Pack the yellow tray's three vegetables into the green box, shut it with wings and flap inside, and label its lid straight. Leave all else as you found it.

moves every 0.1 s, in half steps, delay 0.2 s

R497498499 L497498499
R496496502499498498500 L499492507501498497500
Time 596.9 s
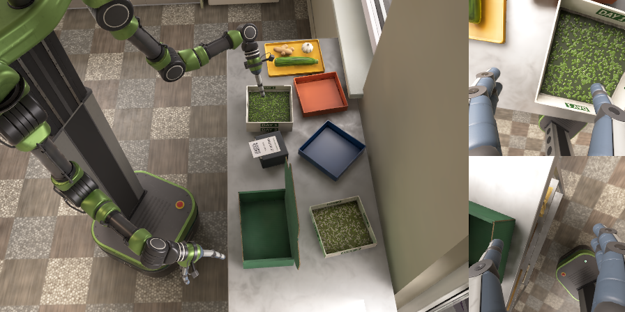C560 R458877353531594489414523455126t500425646i512574647m488574647e358822405 L512878557519598502513500401126t500575645i512426647m488426647e425816529

R493488503496494495500 L500484520501496497500
R488478507491488493500 L503468542503492492500
R481466510485480489500 L504450566504486490500
R478456514480474484500 L506436586505482485500
R473450518477470482500 L506426597506478484500
R473446518475470482500 L507422604506478482500
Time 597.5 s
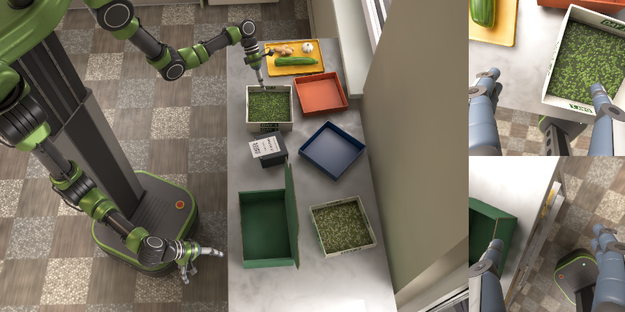C560 R456873354536592486418524447126t500425646i512574647m488574647e354822408 L513872565523597505518501402126t500575645i512426647m488426647e425816532

R473446518475468482500 L506422606507476482500
R472446516475468482500 L508422607507476482500
R472446516474468480500 L508422605507476482500
R472446516474468480500 L508420605507478482500
R472446516475468482500 L508420605507478482500
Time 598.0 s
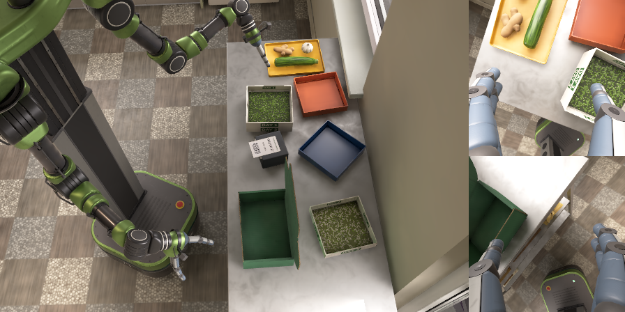C560 R451862358551583480436522426126t500425646i512574647m488574647e347823415 L515856587533593514534502406126t500575645i512426647m488426647e426813540

R472446516475468482500 L507422604507478482500
R472446516477468482500 L505426600506478484500
R474446515477468482500 L505436585505480487500
R474448515477468482500 L504450566504484490500
R474448515475468482500 L502468540503490492500
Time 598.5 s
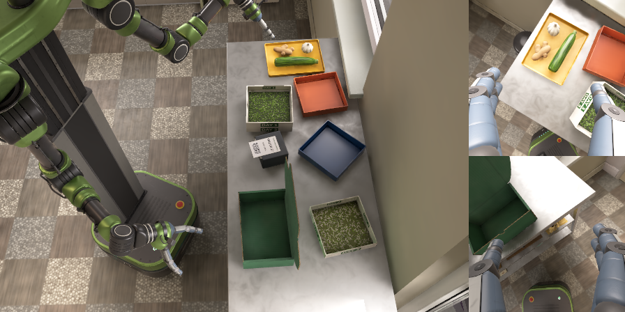C560 R446849362568570480460513409126t500425646i512574647m488574647e342822420 L518839610542588525550500413126t500575645i512426647m488426647e429809549

R473450514477470482500 L500482520
R477458512480474484500
R482466508485480489500
R489478505491486493500
hold
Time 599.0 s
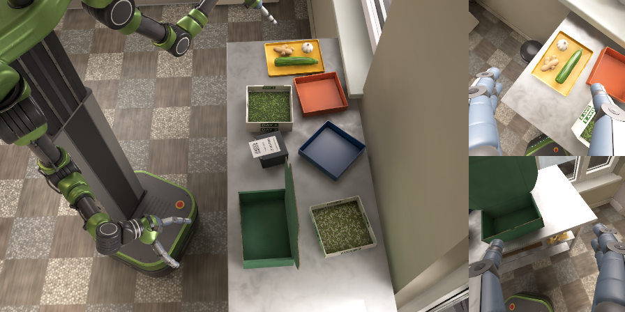C560 R442840365579560484479503402126t500425646i512574647m488574647e341822423 L518836616543586528554500416126t500575645i512426647m488426647e430807551

L497498499
R497498499
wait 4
R495498498 L495496498
L495494498
hold
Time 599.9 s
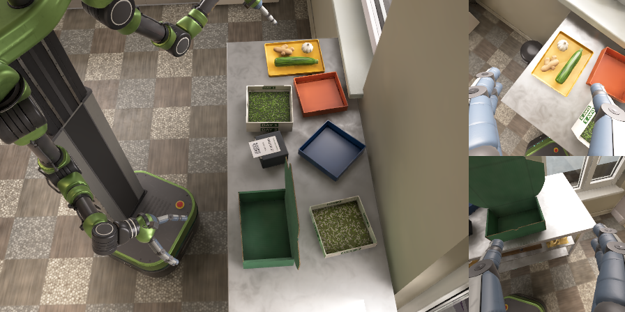C560 R441838365581558486483500401126t500425646i512574647m488574647e341822422 L518836616543586528554500416126t500575645i512426647m488426647e430807551

hold
hold
B500501499
B499508492
B498519479
B497532465
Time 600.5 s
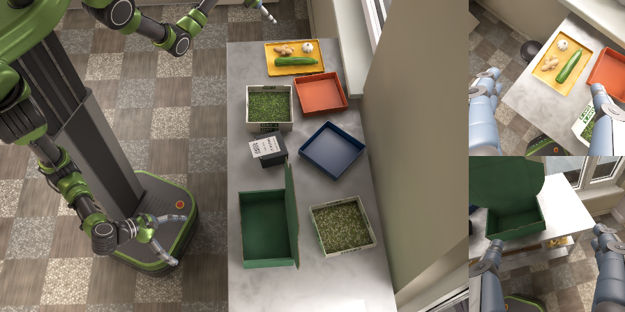C560 R441838365581558486483500402126t500425646i512574647m488574647e341822424 L518835615543586528554500416126t500575645i512426647m488426647e431807552

B497542454
B496548447
B496551444
B496551445
B497547449
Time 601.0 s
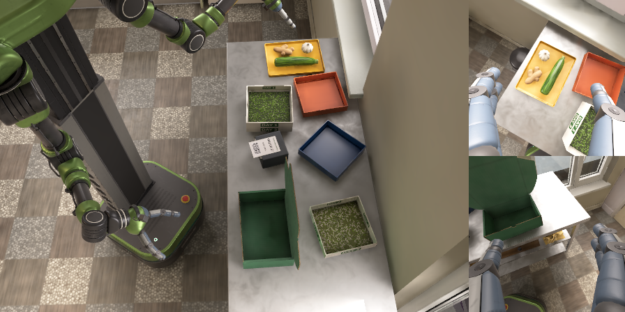C560 R431838372577558473467500405126t500425646i512574647m488574647e342822448 L547835607547586520540500408126t500575645i512426647m488426647e452807558

B498539456
B498528467
B498516481
hold
hold
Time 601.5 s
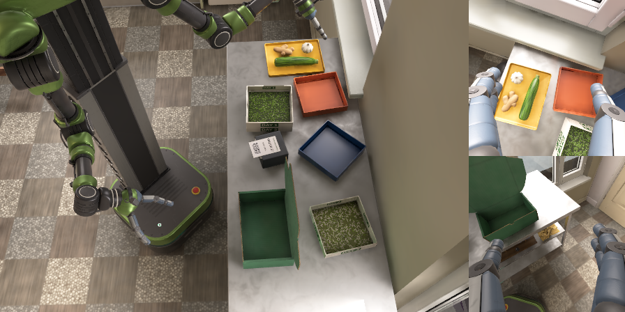C560 R423838381572558461452500412126t500425646i512574647m488574647e347822467 L576836594550586512524500403126t500575645i512426647m488426647e471808560

R493500499
hold
hold
hold
hold
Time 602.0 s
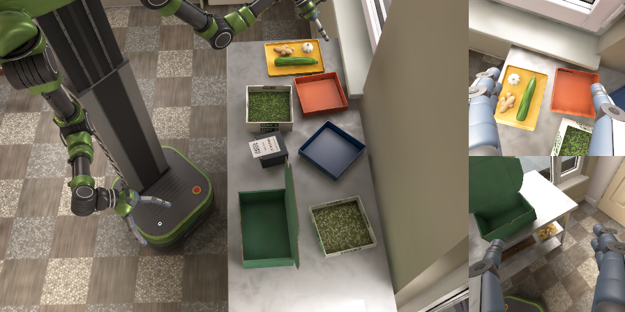C560 R421838380572557461452500412126t500425646i512574647m488574647e346822467 L575835592550586512524500403126t500575645i512426647m488426647e471807561

hold
hold
hold
hold
hold
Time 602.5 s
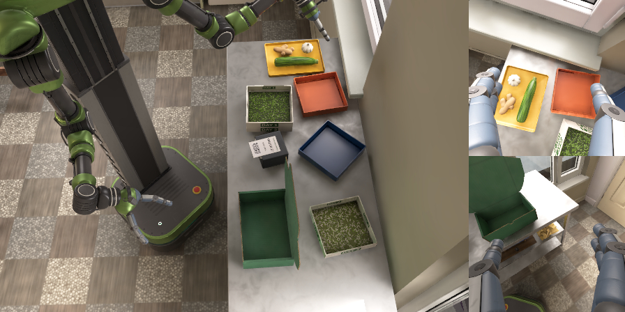C560 R422838381572558461452500412126t500425646i512574647m488574647e346822467 L576835593550586512524500403126t500575645i512426647m488426647e471807561

hold
R498502501 L498500501
R496510500e500510500 L496508500e500512500
R496524500e500526500 L496522500e500526500
R496542500e500542500 L496540500e500542500
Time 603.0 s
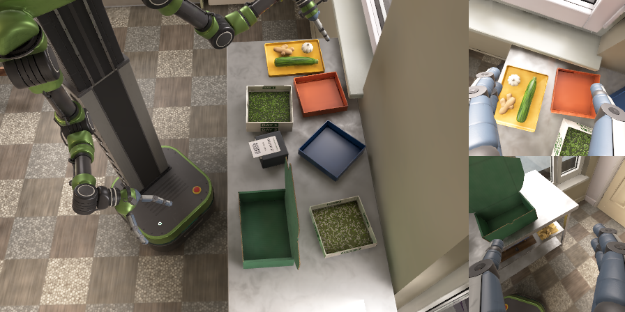C560 R422838381572558461452500412126t500425646i512574647m488574647e346822467 L576835593550586512524500403126t500575645i512426647m488426647e471808561

R497556499e500550500 L497554499e500552500
R497566499e499554503 L497564499e497556499
R498562501e499554503 L497562499e499556498
R496556502e500554500 L496554500e500554500
R496552500e500554500 L496548500e500554500
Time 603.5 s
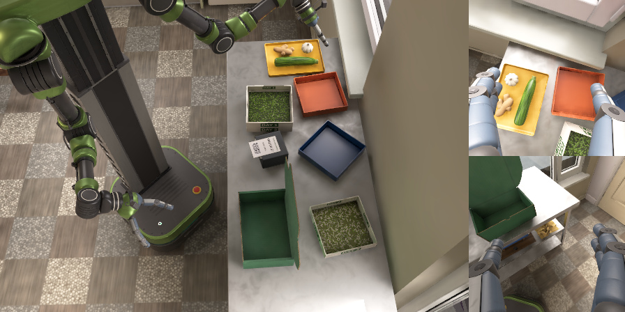C560 R422850381572558461452500412126t500425646i512574647m488574647e346832468 L576847593550586512524500403126t500575645i512426647m488426647e471818560

R496554500e500554500 L496550502e500554500
R497552499e500554500 L498550501e501554502
R497552499e500554500 L498550501e501554502
R497552499e500554500 L498552501e500554500
R497552499e500554500 L497552499e500554500
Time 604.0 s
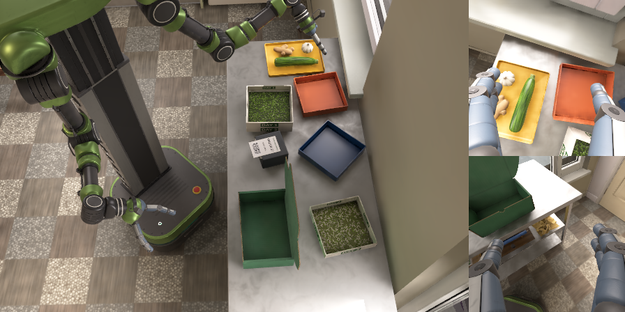C560 R422860381572558461452500412126t500425646i512574647m488574647e346843468 L576857593550586512524500403126t500575645i512426647m488426647e471829560

R498546501e499554498 L497544499e503552501
R498532501e501546497 L497530499e503544501
hold
hold
hold
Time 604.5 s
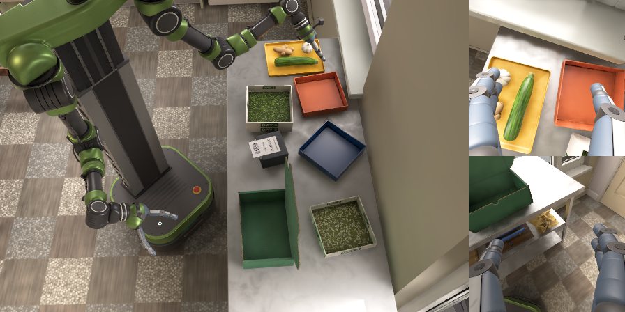C560 R422869381572558461452500412126t500425646i512574647m488574647e346853467 L576867593550586512524500403126t500575645i512426647m488426647e471839561

hold
L484506504503502501500t500493500i500507500m500507500
L471514508506506504500t500488500i500512500m500512500
L447528514509510507500t500488500i500512500m500512500
L428540520513514510500t500489500i500511500m500511500
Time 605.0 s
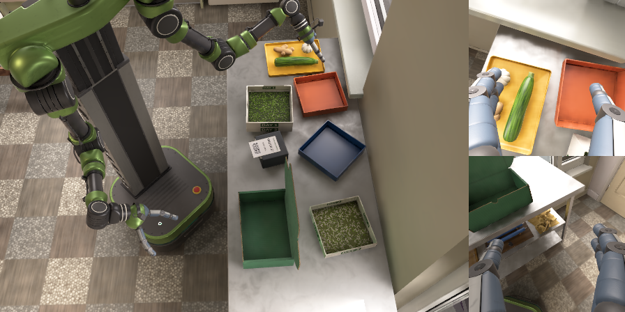C560 R422870381572558461452500412126t500425646i512574647m488574647e346853467 L573868593549586513522502402114t500566646i512435647m488435647e470840560

L412550524516518513500t500489500i500511500m500511500
L404554525517520515500t500489500i500511500m500511500
L402556526517520515500t500489500i500511500m500511500
L408552524516520513500t500489500i500511500m500511500
L425544519514516512500t500489500i500511500m500511500
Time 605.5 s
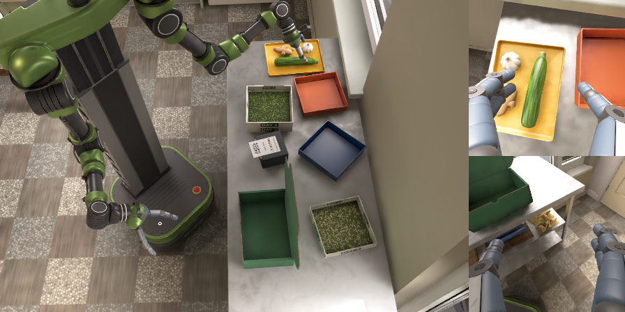C560 R422870381572558461452500412126t500425646i512574647m488574647e346853467 L557878598544588516510513401085t500552646i512449647m488449647e462844558

L445530513510512509500i500506500m500506500
L466516508t500498500i500502500m500502500
Lt500494499i500505499m500505499
Lt500482497i500515498m500515498
Lt500495500i500504500m500504500
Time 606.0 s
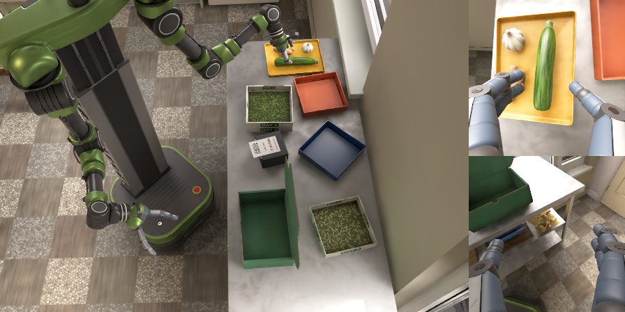C560 R422870381572558461452500412126t500425646i512574647m488574647e346853467 L547884601541589519501520402065t500541646i512459647m488459647e456847556

Lt500505500i500497500m500497500
Lt500510501i500493501m500493501
hold
hold
L501508502
